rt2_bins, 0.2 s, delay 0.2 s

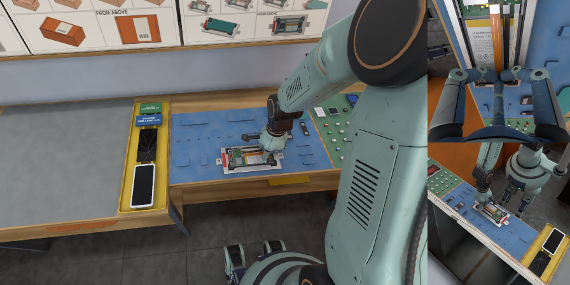R 376 -27 845, 0 -4 -100, 85 -53 2, 6, tips 0 -11 132, 10 6 132, -9 5 133. Base. Camera 42 203 1488, 53 -6 -85, -10 -99 0

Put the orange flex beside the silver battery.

0 128 128 128 128 128 128 251 128 128 128 128 128 128 127 129 129 128 128 128
